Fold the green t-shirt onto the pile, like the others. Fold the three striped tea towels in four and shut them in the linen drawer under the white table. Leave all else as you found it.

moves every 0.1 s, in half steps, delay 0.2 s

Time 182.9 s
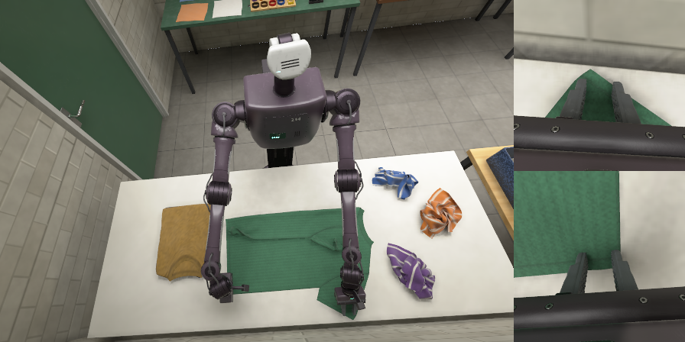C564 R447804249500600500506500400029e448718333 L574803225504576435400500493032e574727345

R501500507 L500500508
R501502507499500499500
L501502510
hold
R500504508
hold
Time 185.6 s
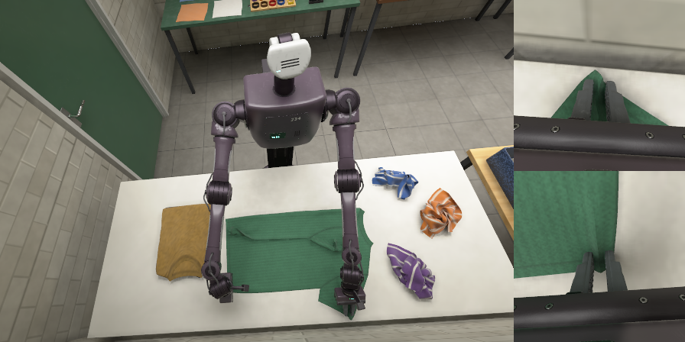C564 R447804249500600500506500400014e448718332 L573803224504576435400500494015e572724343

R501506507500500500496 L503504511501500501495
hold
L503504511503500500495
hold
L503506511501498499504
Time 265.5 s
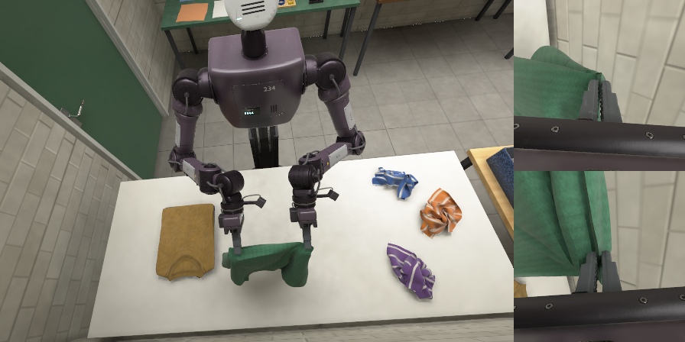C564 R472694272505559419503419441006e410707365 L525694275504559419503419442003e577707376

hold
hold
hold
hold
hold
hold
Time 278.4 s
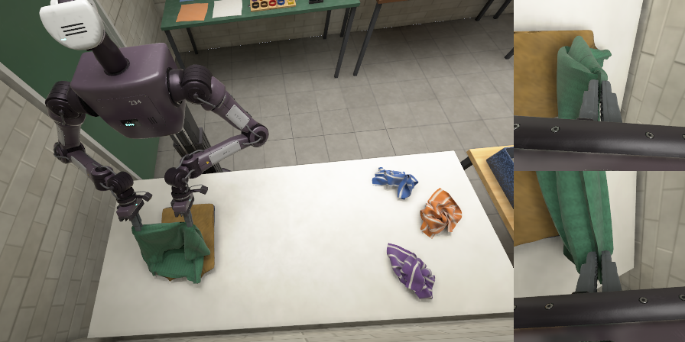C564 R363737302503581441504441419006e285704381 L416737305503581441505441419003e483706391

hold
R501520524506500500500 L501520524506500500500
R499540545510500502500 L499542545511500500500
R499546554510500502500 L499546554511500500500
R499546554511498500500 L499546554511500500500
R500550552511498500500 L497548552511500500500
R500550552511500500500 L499546551511500500500
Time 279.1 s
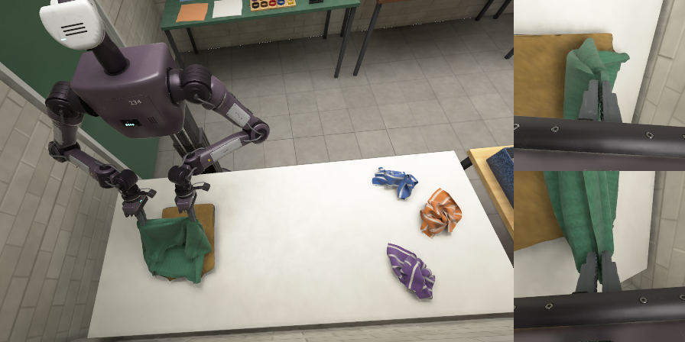C564 R363744310502584446504446416006e282702381 L416745313503584446505446416003e485705396

R499546551511500500500 L499546551511500500500e505496528
R500546552511500500500 L499546551511500500500
R499546551513500502500 L499546551511500500500
R500546550513500502500 L498544549513500502500
R500544550511500500500 L498542547511500500500
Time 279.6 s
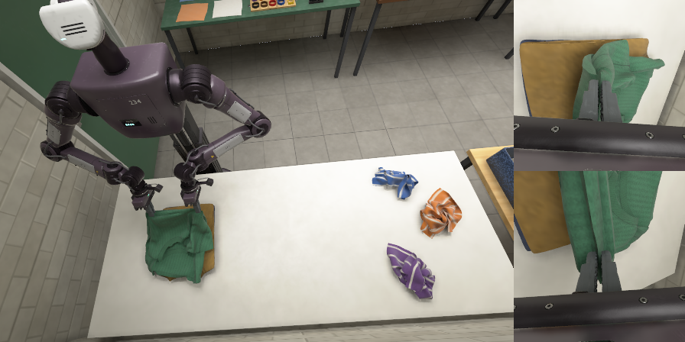C564 R362759325502590456505456410006e278698380 L415759328503590457504457410003e487704402

R498542547511500500500 L499544548511500500500
R499544548511500500500 L499544545511500500500
R500544547511500500500 L498542547511500500500
R499544545511500500500 L498542547511500500500
R499544548511500500500 L498542547510500502500
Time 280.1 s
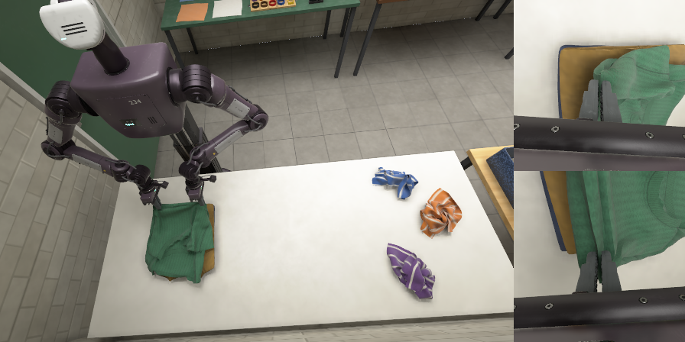C564 R362772338502594466505466406005e278698382 L415772340502594467505467406003e484705411

R499540545511500500500 L499540545510500502500
R499536540510500502500 L499536540510500502500
R498536538508500500500 L498534538510500502500e488502520
R498536538508500500500 L498536538510500499500e491502514
R498536538510500502500 L499536537508500500500e487502518
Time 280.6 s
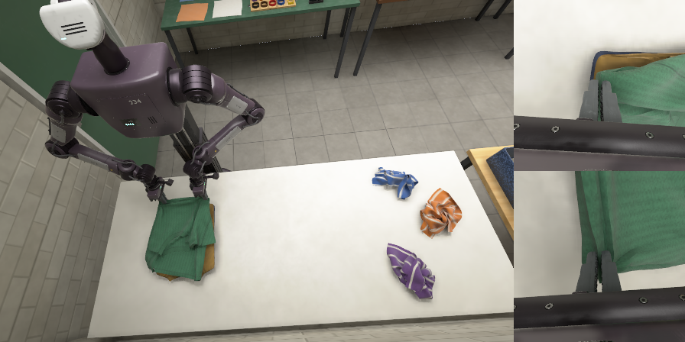C564 R362783349501597476505476403005e279700385 L414783352501597476505476403003e480705420

R499532534508498500500 L498534535508500500500
R500520523506500500500 L498520524506500500500
R498506510
hold
hold
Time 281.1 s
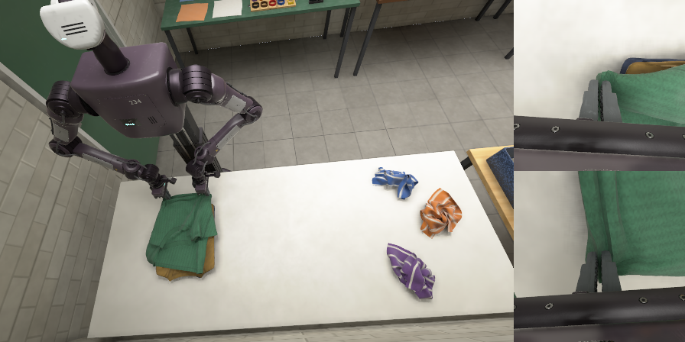C564 R362791356501598482505482402005e281702387 L414791359501598483505483402003e478706423

hold
hold
hold
hold
R499516499504498502500 L500516497504500502500
R500530497507498502531 L500530497507500502533
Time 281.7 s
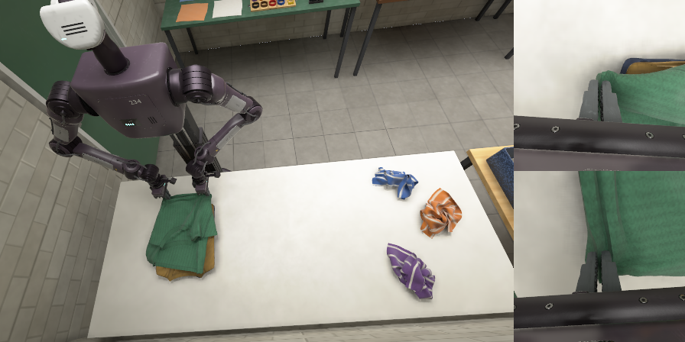C564 R361791357501598483505483402005e281702387 L414791360501599483505483402003e478706423

R500522500 L500520500
R499508501
L500500503
hold
hold
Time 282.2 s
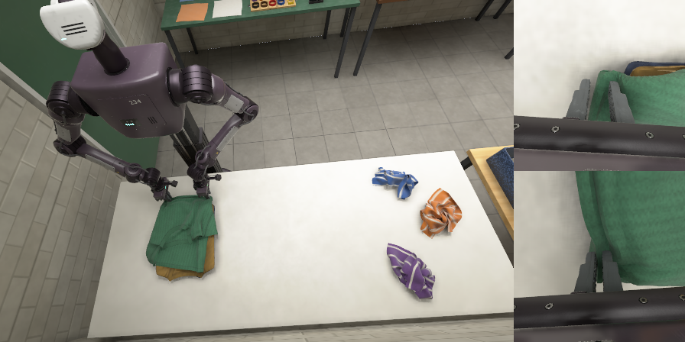C564 R361796356501599486506486401015e283704389 L414796359501599486505486401030e473707425

hold
hold
R500494503 L500494500
R500468500499500499500 L500470497
R502442496496500498497 L502442496497498500497
R500432494 L502430496494498500500
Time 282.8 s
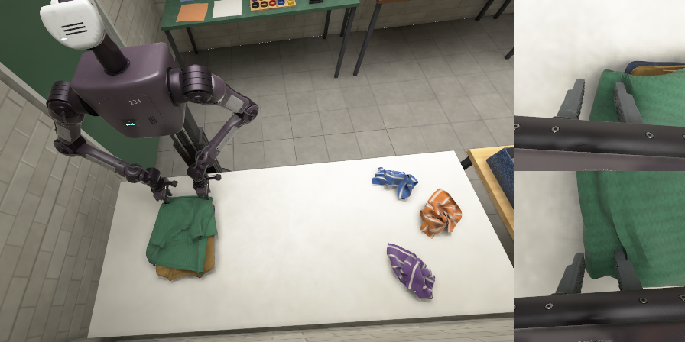C564 R361795356501599486506486401036e283704389 L414795359500599486505486401036e473707425

R499432490496500501500 L500432492494500500500
R492438463490500501500 L501438463492500500500
R483442433486500500500 L501444432487500498500
R479444418486500500500 L499444418484500498500
R479446418486502500500 L499444418484500498500
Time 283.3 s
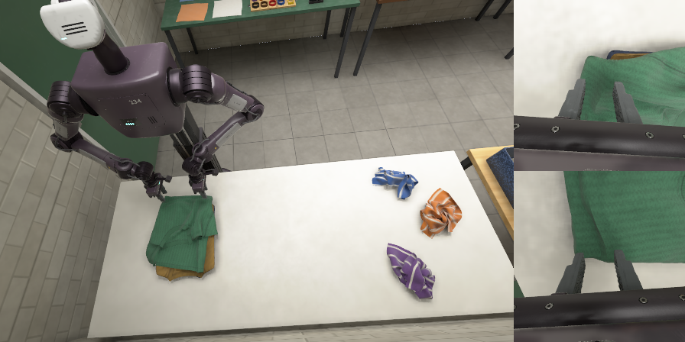C564 R361779353501598482506482402036e280701393 L414779356500598482506482402034e479705423

R479444418484502498500 L502444421486500500500
R480446419484500498500 L502446421486500500500
R480462419489500500500 L499462421489500500500
R482480418493500501500 L496480418493500498500
R483486416493500501500 L493488418494500500500
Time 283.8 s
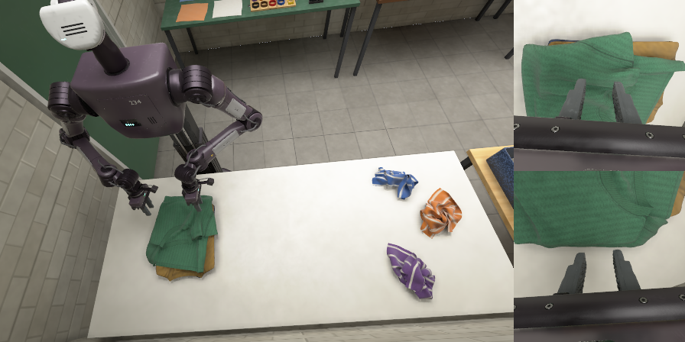C564 R355763328503594467505467406033e285705400 L414763331502595467506467406033e477709413

R483488422 L495488422494500500500
R490492455 L495492455
R497496489
hold
hold
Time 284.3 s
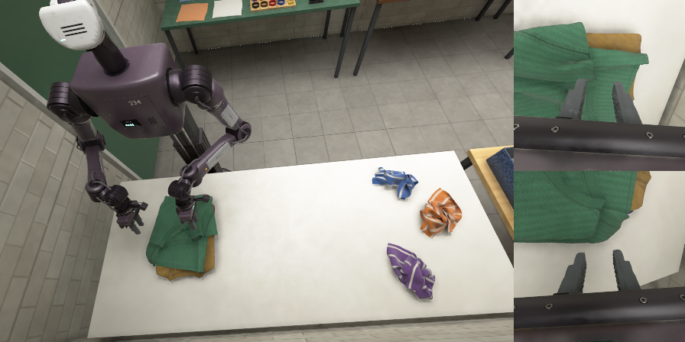C564 R350759307502593463505463407033e300713397 L413759310502593463506463407033e465716404

hold
hold
R500500497 L500502497
R501500499 L503502497
R501500501
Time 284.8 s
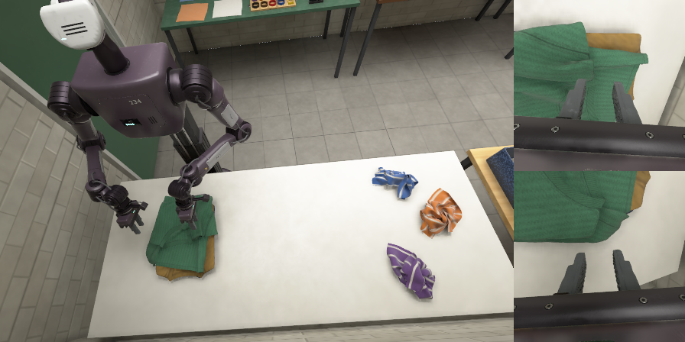C564 R350759308502593463505463407033e299713397 L413759311502593463506463407033e465716404

hold
L500498503
hold
R500514500506500500500 L504514502506500500500
R497540497516500502500 L511540503517502500500
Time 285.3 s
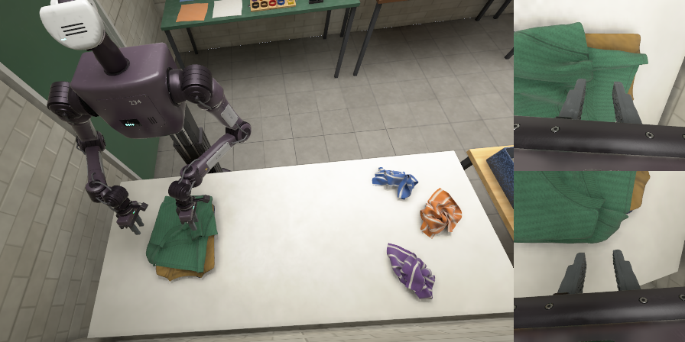C564 R351759307502593463505463407033e299713396 L413759311502593463506463407033e464716404

R496558498521500502500 L514558506524502502500
R496562498524500502500 L515562507524500502500
R496560498525500501500 L515560507525500501500
R499558499525500501500 L517558506525500501500
R500556500521500502500 L513552505520500500500
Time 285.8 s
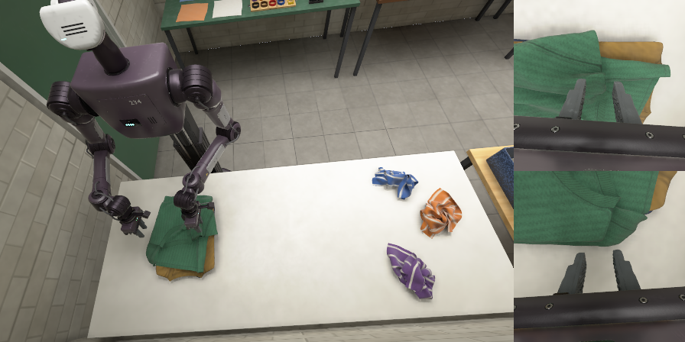C564 R349771306501597477506477403033e311717393 L416771311501598478505478403033e451719406

R500550500513500502500 L506544506513500502500
R500546503507500502500 L503536503508500500500
R498546504506500500500 L503532503506500500500
R500546503507500499500 L503532503506500500500
R500546500507500502500 L501534501507500502500e496500479
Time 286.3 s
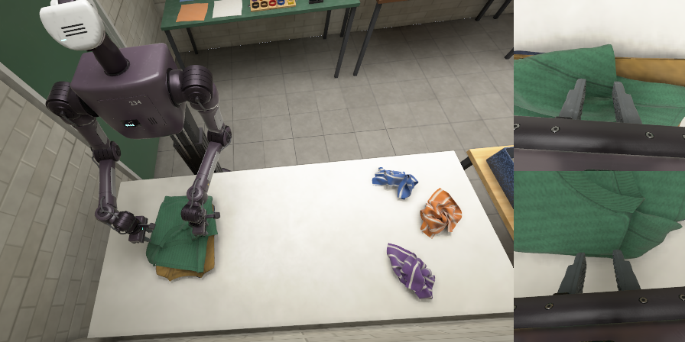C564 R349785305500600493506493400033e316718385 L418784312500600494505494400033e442719402

R501534501504500502500 L503526500506500500500e498500480
R501514501 Le499500490
hold
R500498503500500500500 L500498503
hold
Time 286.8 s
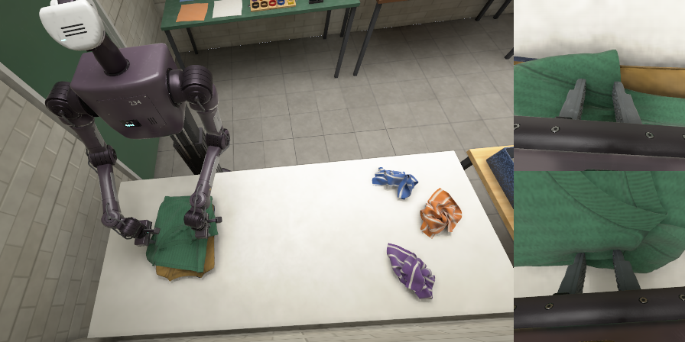C564 R349797305500600499506499400033e314717380 L419792312500600500505500400033e441720398

hold
hold
hold
R501496504
hold
